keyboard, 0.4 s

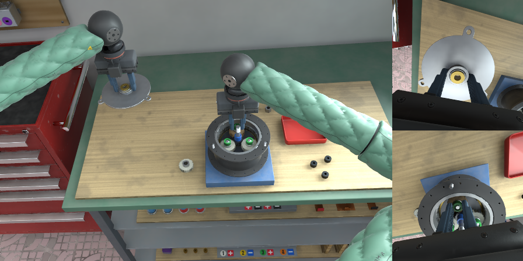R 55 795 663, 0 100 0, 100 0 0, 19. L -277 719 775, 0 100 0, 100 0 0, 43. Camera 930, -6 77 63, 100 8 0

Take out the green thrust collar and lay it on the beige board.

R> r26 x18 L> x10
